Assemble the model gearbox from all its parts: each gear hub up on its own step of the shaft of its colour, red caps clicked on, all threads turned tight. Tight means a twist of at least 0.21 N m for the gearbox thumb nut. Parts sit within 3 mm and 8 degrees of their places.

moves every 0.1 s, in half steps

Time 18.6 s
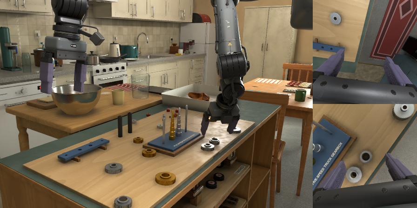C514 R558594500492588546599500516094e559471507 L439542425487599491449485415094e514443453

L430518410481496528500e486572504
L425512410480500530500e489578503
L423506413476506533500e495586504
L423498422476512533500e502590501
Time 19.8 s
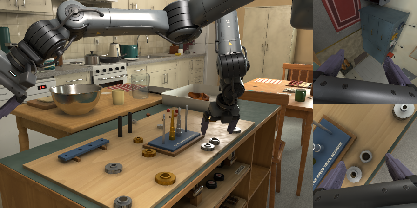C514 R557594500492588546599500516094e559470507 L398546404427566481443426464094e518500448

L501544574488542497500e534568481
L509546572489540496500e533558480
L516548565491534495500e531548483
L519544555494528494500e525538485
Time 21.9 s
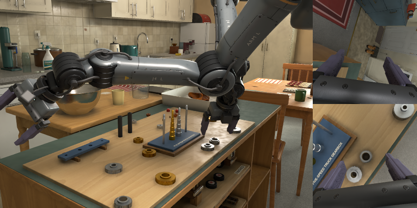C514 R558594500493588546599500515094e559470507 L409561417423563507442426533094e538530433

L539496488469534510500e553548450
L549498499465538508500e558546444
L561500510465544505500e565542441
L575506523464548502500e569540438
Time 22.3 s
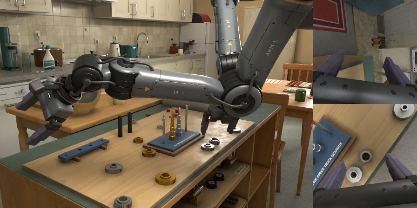C514 R558594500493588546599500515094e559470507 L419561418423562513458435563094e551540420

L587512530462550501500e572534436
L599520537462552498500e576526433
L610524541463552497500e576520433
L620528540464552495500e578512434
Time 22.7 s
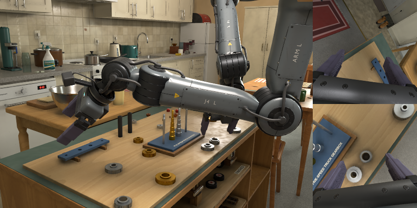C514 R558594500493588546599500515094e559470507 L441565425430568522488458590094e567546405

L626530539465552493500e574504437
L628530535467552492500e569498441
L629530529470550492500e566494446
L628526524473546491500e562490453
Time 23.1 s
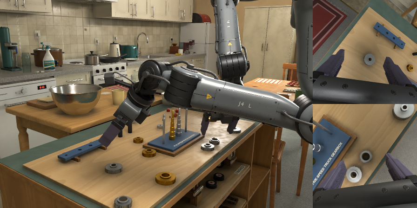C514 R558594500493588546599500515094e559470507 L473572433445579528527485595094e584546390

L619522519476540490500
L609518512477536491500
L593514508482532492500
L576510505487526495500
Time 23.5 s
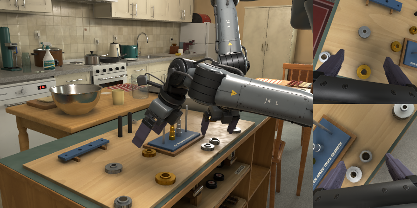C514 R558594500493588546599500516094e559470507 L496575435458586528551497586094e595543380

L560508505491520495500
L542504499493514496500
L523502504497506498500
L507502500498502499500
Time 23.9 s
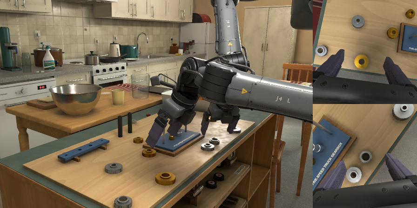C514 R558594500493588546599500515094e559470507 L504576436462588527559500581094e599541376

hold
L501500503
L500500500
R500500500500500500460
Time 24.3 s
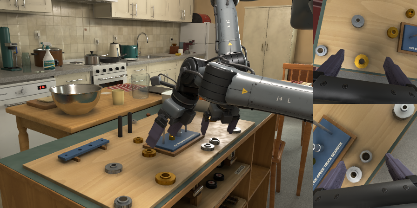C514 R558594500492588546599500516094e559470507 L504576436462588528559500581094e600541378

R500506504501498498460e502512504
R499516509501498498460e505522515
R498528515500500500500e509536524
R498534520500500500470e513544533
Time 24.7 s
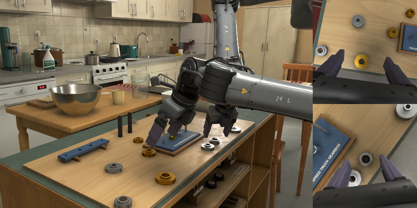C514 R557598502493588546599500516061e560475510 L504576436462588528559500581094e600540377

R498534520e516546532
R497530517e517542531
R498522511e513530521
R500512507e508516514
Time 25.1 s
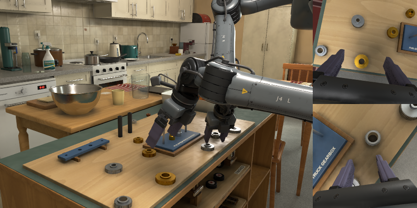C514 R557604506493588547599499516053e563484517 L504576436462588528559500581094e600541377

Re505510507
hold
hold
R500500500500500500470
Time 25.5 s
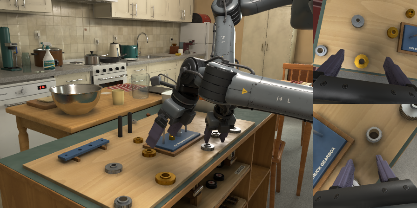C514 R557604506493588547599499516053e564485518 L504576436462588528559500581094e600541378

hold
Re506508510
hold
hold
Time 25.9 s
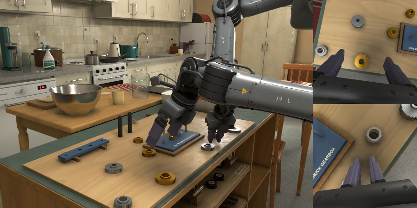C514 R557604506493588546599499516023e565486519 L504576436462588528559500581094e600541377

hold
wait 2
R500494500500500500530e503502506 L505514496500500500460e480492447
R501486503e504500516 L511530493500500500460e462480394
R503478506500496500500e507496527 L521550484500500500460e459466376
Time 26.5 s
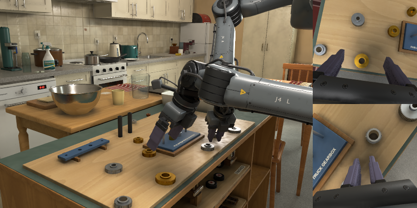C514 R557603506493588546599499516023e565486521 L505579435462588527559500581094e595539366

R507472516502490501500e507486532 L530564485e459456384
R516470528500484500500e505472535 L526554483500500500468e460460410
R518472536500478500500 L515536486
R519476543500476500500 L507520495
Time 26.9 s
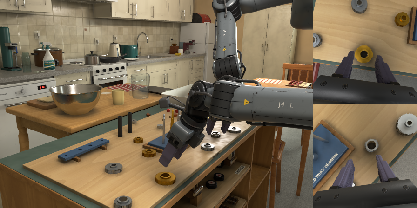C514 R560597511487588545596500528053e567480529 L510591431462588527558500581050e587531347

R522482541500478500500e519478551 L504506500
R515488530500482500500e522492545
R510492518500488500500e519500532
R505496507e510502515
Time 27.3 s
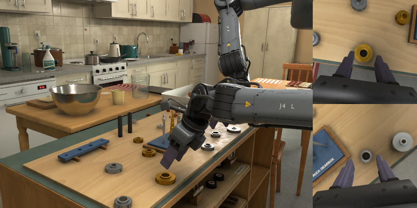C514 R564593518481588543591500541053e571478538 L511592431462588527559500581050e587531347

hold
hold
hold
R498508503e508510507
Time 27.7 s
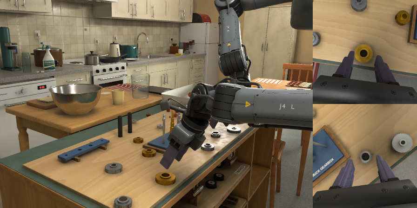C514 R564594518481588543591500541053e571478539 L511591431462588527559500581050e588531347

R495516509e514518515
R492528514e522530522
R490536517e529538526
R494536518e532540525
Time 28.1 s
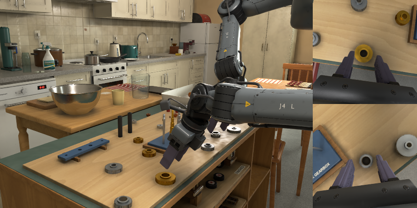C514 R562599521481588543591499541053e576484543 L511591431462588527559500581050e587531347

R494532515e531536523
R494522510e525526517
R497510505e516516512
R499504502
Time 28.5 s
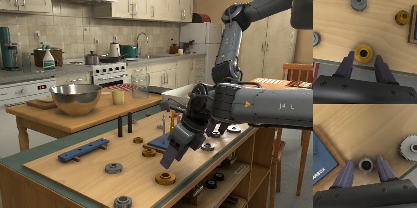C514 R561604524481588543591500541053e581490547 L511592431462588527559500581050e587531347

hold
R500500500
R500500500500500500470
Re507506504
R500500500
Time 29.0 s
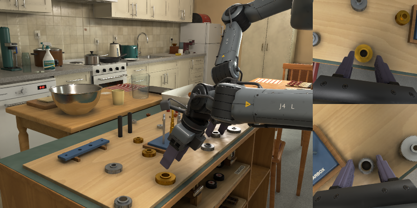C514 R561604524481588543591500541048e582491547 L511591431462588527559500581050e588531347

R502502501
hold
hold
hold
hold
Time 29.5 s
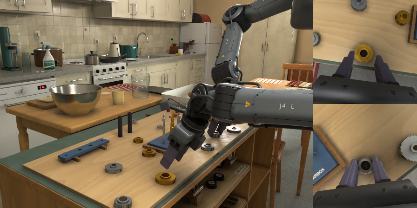C514 R561604524481588543591500541035e582491548 L511591431462588527559500581050e587531347

R500494500e509504508
R498482499e512502512
R491464495500496500500e505488512
R478448490500490500500e493472505
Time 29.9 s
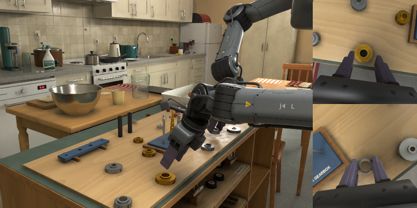C514 R560599523480588542590500543035e584490550 L511591431462588527559500581050e587531347

R462440482500484500500e482460499
R449436472500478500500e475452492
R439436466500472500500e475452488
R432438462500468500500
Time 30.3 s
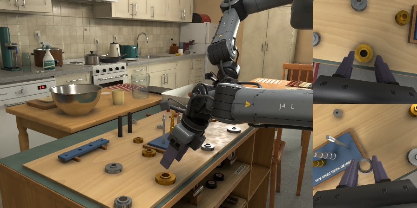C514 R548585517472588538580500559035e579480549 L511591431462588527559500581050e587531347

R429440463500468500500
R432440462500470500500
R437444465500472500500
R444450469500474500500
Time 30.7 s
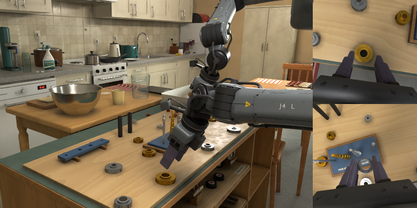C514 R533572509465588531565499576035e576470546 L511591431462588527559500581050e587531347

R458464478500480500500
R472476484500488500500
R488488493500494500500
hold
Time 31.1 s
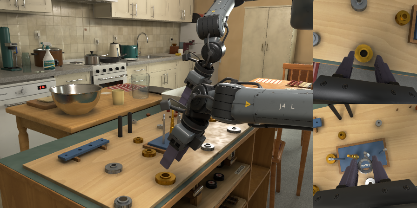C514 R528567506463588528558499581035e574466545 L511591431462588527559500581050e587531347

hold
hold
R494500503
R487500511
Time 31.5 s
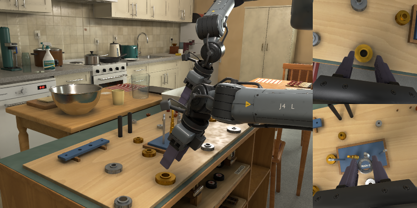C514 R528567506462588528558499581035e575466546 L511591431462588527559500581050e587531347

R478504517
R473512519
R477530516e500512500
R484548512e499524495
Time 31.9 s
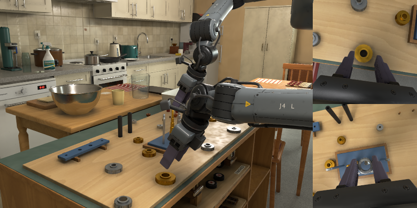C514 R522571510463588528559499581035e575468546 L511591431462588527559500581050e587531347

R493566505e496536491
R499576502 L500502500
R502576501 L496508502
R501568498499500502500 L493516505
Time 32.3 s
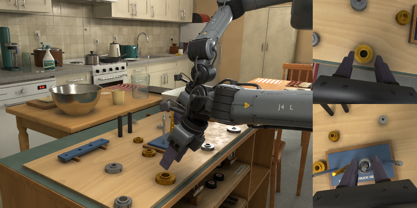C514 R522589511463588528559499581035e575477543 L510593432462588527559500581050e587531347

R500554500 L486526508
R500540500 L482534510
R499530502 L482536510
R501522498e507522500 L486530508e476506505
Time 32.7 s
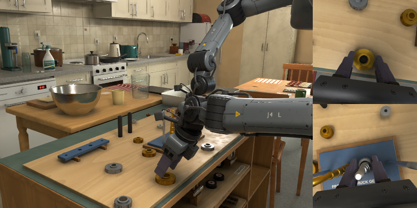C514 R522597511462588528558499581035e575484541 L507600434462588527559500581050e583533349

R501516498e511522504 L491520504e473500496
R500510500e510518503 L494510503e476498493
Re505508503 L499506502e487498495
hold
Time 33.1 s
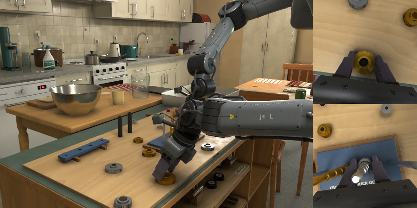C514 R522599511462588528559500581035e577488542 L506602435462588527558500581050e578533348

hold
R500502500500500500510 L500502500500500500469
R500502500500500500506
hold
hold
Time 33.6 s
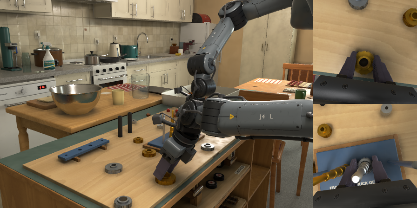C514 R522599511462588528559499581035e577488542 L505602435462588527558500581033e578533348

R500502500
R500502500
hold
hold
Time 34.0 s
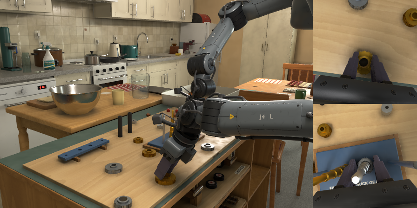C514 R522600511462588528559500581041e577488542 L505602435462588527558500581031e578533348

R507490495 L500494500
R516476488 L500484500
R529460482 L503464511
R541450482500500500506 L505450526
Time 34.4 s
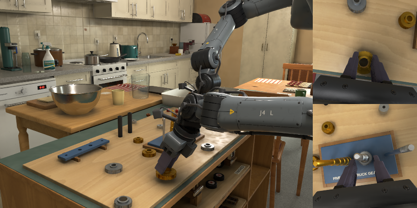C514 R527593508462588528558500581041e577486544 L506597436462588527559500581031e578533348

R549456503500504500500 L512446547e491514520
R553468529500508500500 L516448567e471518525
R556486558501512498500 L522452582e440516527
R554498578500514500500 L523456588e413512530
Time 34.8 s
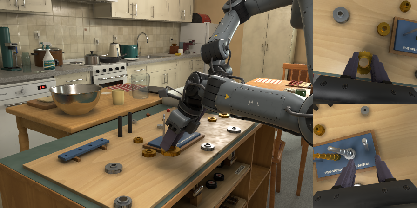C514 R537587514464588530563500578047e583482552 L510587449462588527558500581031e571536353

R556504586500516500500 L523458588e401510539
R558506587500516500500 L526458587e401508551
R558506587500516500500e583500560 L525458584e409508565
R558504587500514500500e595504560 L526460587e425508577
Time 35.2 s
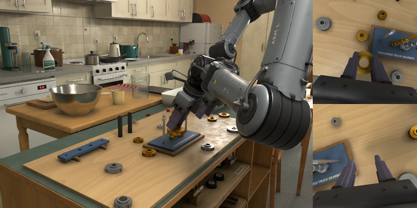C514 R552588536468588534573500568047e598480565 L516577470462588527558500581031e549538364

R560506588500514500500e605504554 L527460588
R555504588500516500500e603500546 L523458588
R558504587500516500500e604500535 L522460582
R558504587500514500500e599492528 L522464573
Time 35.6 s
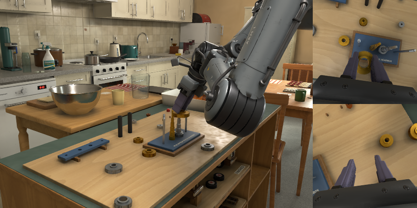C514 R565589555472588538580500559047e621480575 L521568489462588527558500581031e538539384

R558506587500514500500e598496518 L517474554
R556504586500516500500e597498513 L509482533
R559504585500516500500e584486510 L503490515
R556504586500514500500
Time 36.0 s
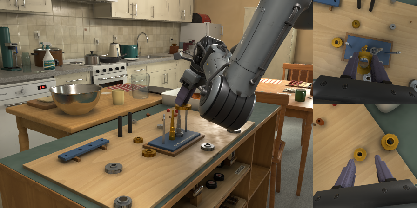C514 R576590572477588541586499551047e642478578 L523565495462588527558500581031e537539393

R554504582500514500500
R549504575500514500500e563500495
R537504556502510501500
R524502535500506500500
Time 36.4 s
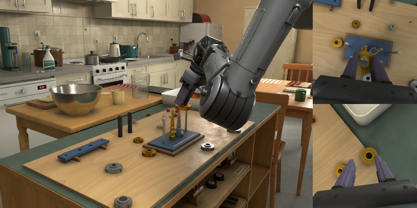C514 R587591589481588543591499542047e655477578 L523565495462588527559500581031e537539393

R510500515
hold
hold
R500500500
hold
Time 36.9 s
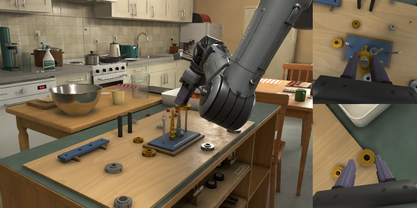C514 R588591590481588543591499541047e656476578 L523565495462588527559500581031e537539393

L494500506
L487500511
L475500520
L465504524
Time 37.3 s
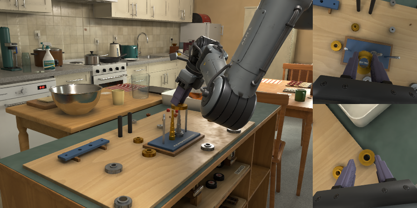C514 R588591590481588543591499541047e656476578 L519565499462588527558500581031e538540396

L468520523
L476538518
L487558511
L495574504
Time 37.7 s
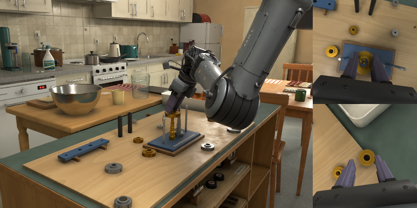C514 R588591590481588543591499541047e656476578 L514574502462588527558500581031e541541398

R501506503 L500582500
R499514506 L501576498
R497526512501502503500 L501562498
R496536519 L500548500
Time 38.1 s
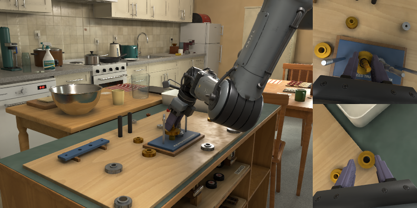C514 R588594591481588543591500541047e654478578 L514590502462588527558500581031e542542397

R495538520500500500500 L500534500
R493534517 L500524500
R494522510 L501516498
R497512505 L500510500
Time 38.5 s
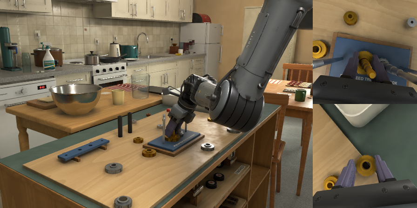C514 R587602595481588543591500541047e650481577 L514597502462588528559500581031e543542397

R498504503
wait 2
R500500500500500500469 L500502500500500500510
L500504500500500500506
R500502500
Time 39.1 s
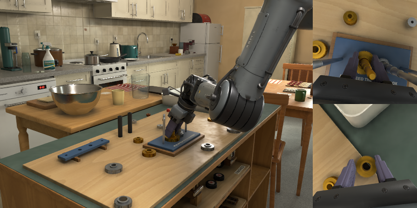C514 R586602595481588543591500541047e650482577 L514597502462588528559500581031e543542397

hold
hold
L499504497
hold
hold
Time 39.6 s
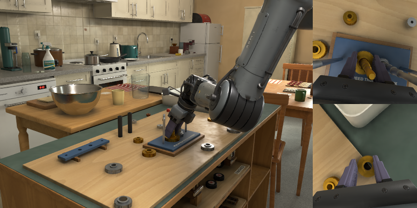C514 R586602595481588543591500541039e650482577 L514597502462588528559500581037e543542397

L507494492
L515482486
L528462477
R502498501 L534450466500498500509
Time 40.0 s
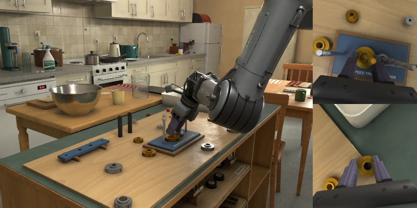C514 R586602596481588543591500541038e650482577 L518593499462588528559500581037e542541394

R500490500 L522456450
R495478497 L503468435500496500500
R487464486500498500500 L482486420500494500500
R479454472500496500500 L469500410500494500500
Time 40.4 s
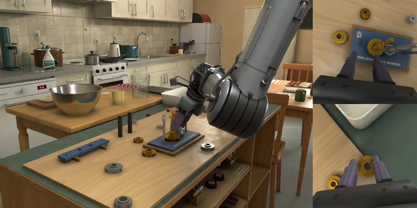C514 R586598594481588543591500541038e651480578 L519585485461588527556500583046e539539380

R467452453500492500500e491482504 L462506406500492500500e537494417
R456456433500490500500e475488504 L459508404500492500500e550494423
R449462421500488500500e461498503 L460508405500492500500e561492427
R444466417500488500500e451502501 L459506404499492502500e572490436
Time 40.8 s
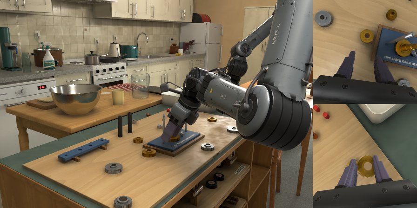C514 R576588580477588541588500548038e647477578 L510587464460588525551499586046e551538362

R446468418500488500500e443504499 L460506405499492502500e583492449
R447468416500486500500e435506497 L460506405500492500500e591494463
R447468416500486500500 L459506404500492500500e593496480
R446466418500488500500 L457506403499492502500e590498497
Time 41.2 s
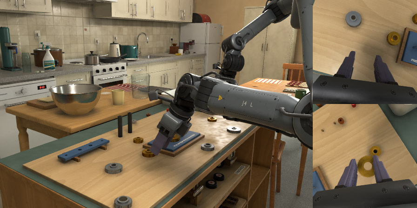C514 R566582564473588539583500556038e633479578 L502588445459588522547499588046e572537354

R446466418500488500500 L459506404499492502500e580500510
R446468418500488500500 L457506403500492500500e563502518
R445468415500488500500 L457506403500492500500e543502521
R445468415500488500500 L461506403500492500500e525502517
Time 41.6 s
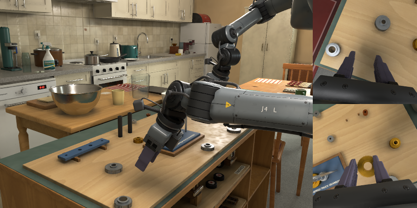C514 R552574543469588536577501564038e614480573 L492590421457588520541500591046e587537357

R445470415500486500500e395478455 L463506409500492500500e509502508
R445476415501486498500e383452443 L465506417498492499500e497502501
R445480415501488498500e387446432 L473504440e491500495
R447486413500488500500e400452425 L483502462500498500500e494498494
